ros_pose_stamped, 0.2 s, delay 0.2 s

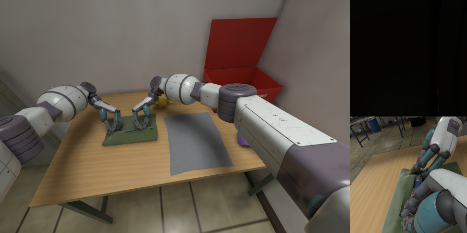R 727 54 847, -71 3 -70, 18 98 -13, 0, tips 23 53 151, 30 69 154, 6 66 152. L 745 225 845, -71 4 -70, -1 100 6, 0, tips 21 -56 151, 32 -66 153, 6 -66 153. Base. Head -12 45. Camera 204 -17 1421, 69 -15 -71, -21 -98 0
right_pose: {position: {x: 0.7269, y: 0.0539, z: 0.8472}, orientation: {x: -0.108, y: -0.917, z: 0.027, w: 0.384}}
right_gripper: {position: 0.0000}
right_thumb: {thumb_x: 0.0228, thumb_y: 0.0529, thumb_z: 0.1509}
right_index: {index_x: 0.0303, index_y: 0.0690, index_z: 0.1537}
right_middle: {middle_x: 0.0059, middle_y: 0.0659, middle_z: 0.1517}
left_pose: {position: {x: 0.7455, y: 0.2247, z: 0.8453}, orientation: {x: 0.015, y: -0.922, z: -0.026, w: 0.386}}
left_gripper: {position: 0.0000}
left_thumb: {thumb_x: 0.0213, thumb_y: -0.0561, thumb_z: 0.1506}
left_index: {index_x: 0.0317, index_y: -0.0658, index_z: 0.1534}
left_middle: {middle_x: 0.0060, middle_y: -0.0659, middle_z: 0.1534}
base: {forward: 0.0000, left: 0.0000, turn_left: 0.000}
head: {pan: -0.211, tilt: 0.786}

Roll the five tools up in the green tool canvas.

right_pose: {position: {x: 0.7257, y: 0.0507, z: 0.8436}, orientation: {x: -0.107, y: -0.916, z: 0.029, w: 0.386}}
right_gripper: {position: 0.0276}
right_thumb: {thumb_x: 0.0218, thumb_y: 0.0313, thumb_z: 0.1533}
right_index: {index_x: 0.0298, index_y: 0.0858, index_z: 0.1546}
right_middle: {middle_x: 0.0058, middle_y: 0.0833, middle_z: 0.1544}
left_pose: {position: {x: 0.7471, y: 0.2274, z: 0.8449}, orientation: {x: 0.015, y: -0.922, z: -0.026, w: 0.386}}
left_gripper: {position: 0.0253}
left_thumb: {thumb_x: 0.0221, thumb_y: -0.0349, thumb_z: 0.1530}
left_index: {index_x: 0.0303, index_y: -0.0850, index_z: 0.1551}
left_middle: {middle_x: 0.0058, middle_y: -0.0843, middle_z: 0.1549}
